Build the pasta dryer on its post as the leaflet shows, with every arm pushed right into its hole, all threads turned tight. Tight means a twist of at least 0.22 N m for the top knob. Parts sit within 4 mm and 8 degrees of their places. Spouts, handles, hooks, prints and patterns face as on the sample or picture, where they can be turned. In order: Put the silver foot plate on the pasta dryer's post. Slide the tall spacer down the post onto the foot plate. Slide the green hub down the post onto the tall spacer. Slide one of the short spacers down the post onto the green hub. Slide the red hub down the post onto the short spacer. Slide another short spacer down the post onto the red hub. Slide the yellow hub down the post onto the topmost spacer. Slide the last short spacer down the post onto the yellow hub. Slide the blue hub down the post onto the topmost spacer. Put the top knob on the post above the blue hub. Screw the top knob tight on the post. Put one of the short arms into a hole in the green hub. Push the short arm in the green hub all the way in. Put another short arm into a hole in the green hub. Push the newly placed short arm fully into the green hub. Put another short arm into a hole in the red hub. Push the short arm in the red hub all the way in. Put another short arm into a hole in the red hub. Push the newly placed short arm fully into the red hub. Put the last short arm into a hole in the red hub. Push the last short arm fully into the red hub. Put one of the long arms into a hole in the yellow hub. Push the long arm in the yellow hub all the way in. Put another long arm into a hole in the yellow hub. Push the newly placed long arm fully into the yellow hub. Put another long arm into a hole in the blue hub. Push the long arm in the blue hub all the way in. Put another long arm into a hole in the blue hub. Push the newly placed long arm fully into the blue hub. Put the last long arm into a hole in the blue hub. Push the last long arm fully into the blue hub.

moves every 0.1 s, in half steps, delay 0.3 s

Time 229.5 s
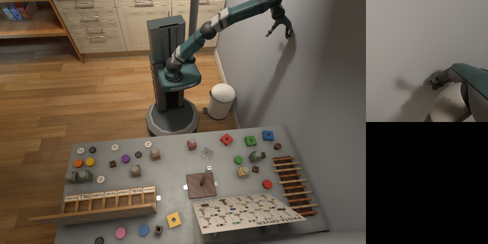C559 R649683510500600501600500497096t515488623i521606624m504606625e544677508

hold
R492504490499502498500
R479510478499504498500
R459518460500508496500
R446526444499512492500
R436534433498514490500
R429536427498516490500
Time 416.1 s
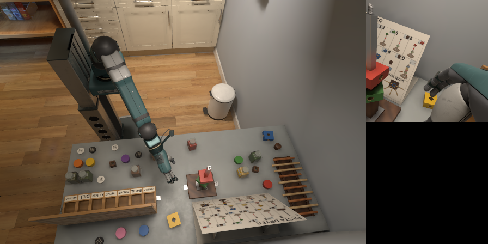C559 R494727317542591495510490401067t515505625i521588626m504588625e428630407

R399528526496498517500
R399530526496498517500
R399530528496498519500
R399530528497496520500
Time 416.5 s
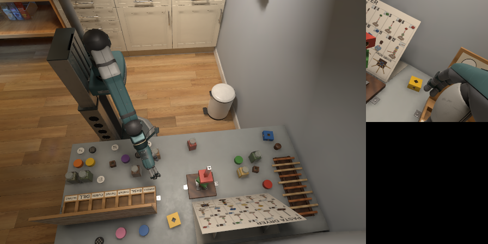C559 R473733323531595493513488402067t515505625i521588626m504588625e421625409

R401530527497496520500
R402532529498496522500
R400532530498494522500
R401532532499492524500
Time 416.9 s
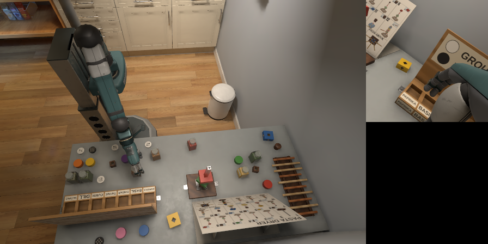C559 R452739328520598490517487402067t515505625i521588626m504588625e415622411

R401534532499492524500
R401534532499492526500
R405532530500494523500
R410530528502494523500
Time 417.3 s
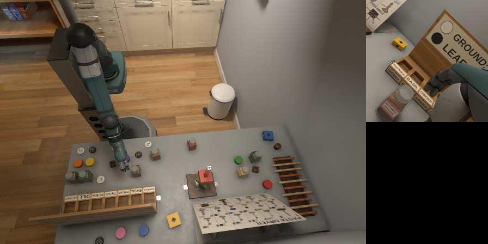C559 R432746335505599489523488403067t515505625i521588626m504588625e408621410

R425524522501496519500
R444518515501496515500
R465510509501498508500
R482506505
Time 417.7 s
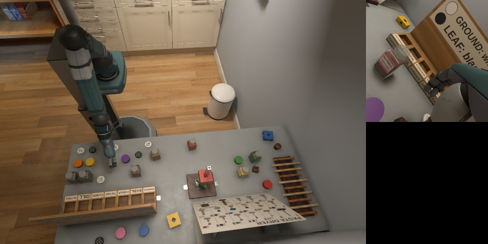C559 R413752341489599488529492405067t515505625i521588626m504588625e402621408

hold
hold
hold
R505512496t500511500i500491500m500489500
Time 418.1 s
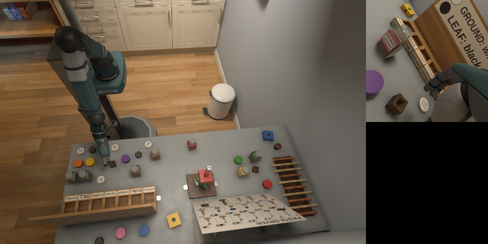C559 R405755344482598489531495405067t515505625i521588626m504588625e399622407

R511526489501500497500
R516542485i500491500m500495500
R518546485501500497500t500503500m500497500
R515542488501500497500i500498499m500498499
R512534491t500505499i500496499m500496499
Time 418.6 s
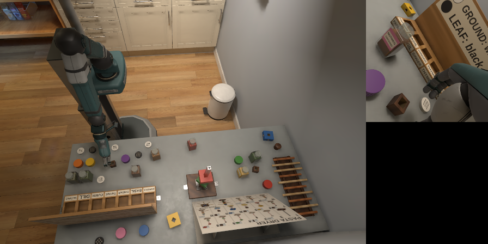C559 R405757343483598489531495405053t515513625i521581626m504580626e400624405

R507532497499502498500t500501500i500500499m500499500
R504530499i500501500
R502530499500500500500t500498500
R500526500m500501500
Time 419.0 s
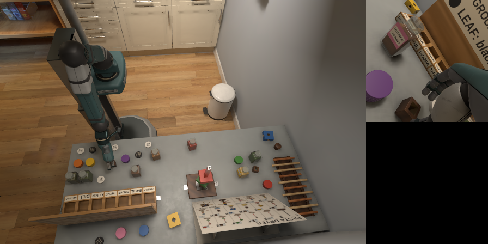C559 R408765340484598490531495405046t515516625i521577625m504577625e402631397

R500514500
hold
hold
Rt500505500i500495500m500495500
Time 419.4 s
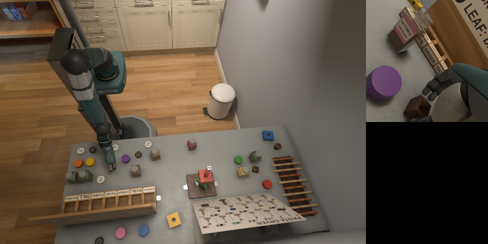C559 R409772340485598490531495405045t515517624i521577625m504577625e402636393

R500500500
Rt500505500m500495500
Rt500504500i500495500m500495500
Rt500504500m500495500
Ri500496500m500495500
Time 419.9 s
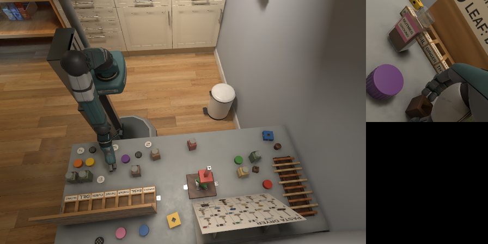C559 R409773340485598490531495405039t515519624i521574625m504574625e402636393

Rt500504500i500496500m500495500
Rt500504500i500496500m500495500
Rt500499500i500495500m500499500
Rt500502500i500499500m500499500
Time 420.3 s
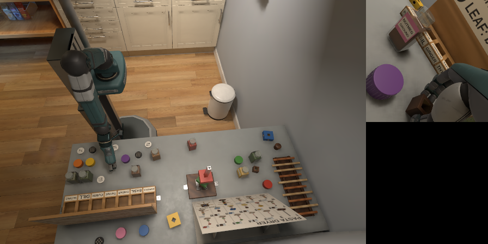C559 R409773340485598490531495405030t515524624i521569625m504568625e402636393

Rt500505499i500499499m500499499
R500500500500506496500t500507499i500499499m500498499
R499500498503512490500
R497500499502520484500i500497500m500497499
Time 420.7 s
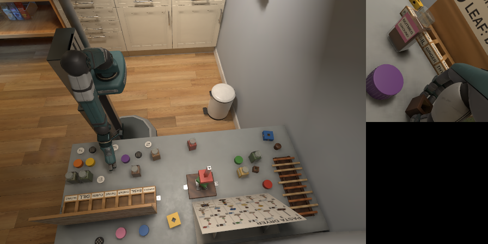C559 R409773340485598490531495405028t515523625i521566626m504566626e402636393

R496500500503526480500
R496500500504530477500
R495500498504532477500
R495500498501532476500
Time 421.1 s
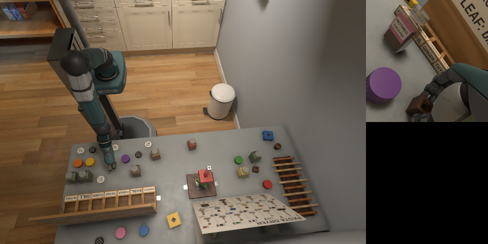C559 R409773340490599492523495403027t515525624i521567625m504566625e402636393

R494502500500532477500
R494502502497532475500
R494502502497530475500
R496502501495530476500
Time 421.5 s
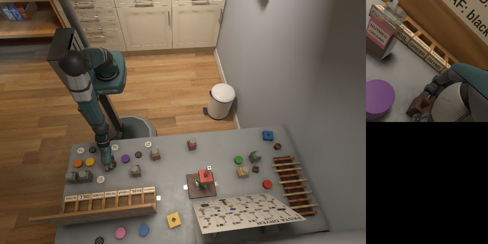C559 R408773339505600495500495400026t515525625i521567626m504566625e400636392

R496502501494530474500
R495502504493526477500
R494502502492522479500
R496502501491520482500
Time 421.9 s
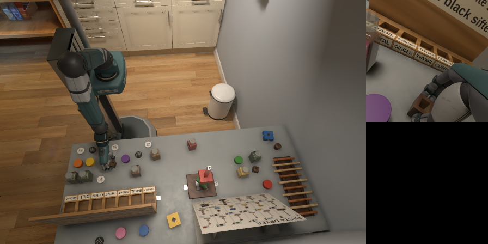C559 R408773340521597490478495403026t515525625i521567626m504566625e399637391

R497504503491518482500
R497504503491518482500
R497504503490518480500
R497502503491516482500
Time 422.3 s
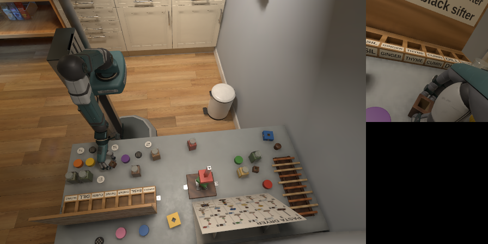C559 R408773340533592480460494408026t515525625i521567626m504566625e398640390

R499502503493512488500
R500502500495506493500
R500502500
hold
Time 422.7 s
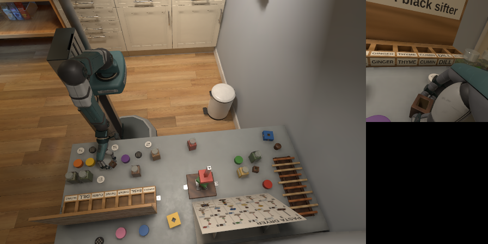C559 R407773340541586470448495415026t515525625i521567626m504566625e398643387

Rt501505499m501498500
Rt502507499i500496499
Rt502511498i500493498m500496499
R500496500t501514496i499491497m500495498
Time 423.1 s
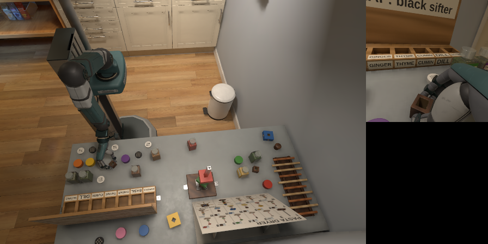C559 R407773340543584467446494416026t515525625i521567626m504566625e398644386

R500480500
R502460499t501514496i499491497m500495498
R506444500500498500500i500491498m500495499
R517436500500496500500t501514497
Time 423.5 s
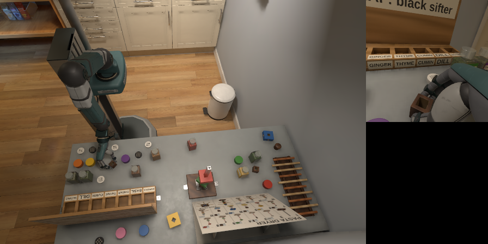C559 R407773340543584467446494416025t516526624i521566625m504566625e398644387

R540434498500490500500
R564432495500484500500
R581434493500482500500
R590432489502480499500
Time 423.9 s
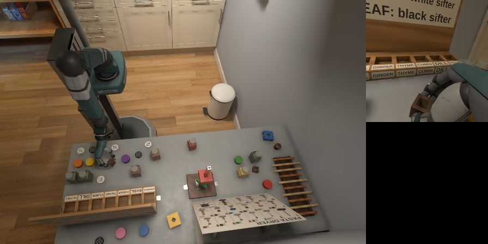C559 R409763340543584467447494415025t516526624i521566625m504566626e398635394

R592434484502480499500
R595436479500480500500
R596440476500480500500
R597440473500482500500
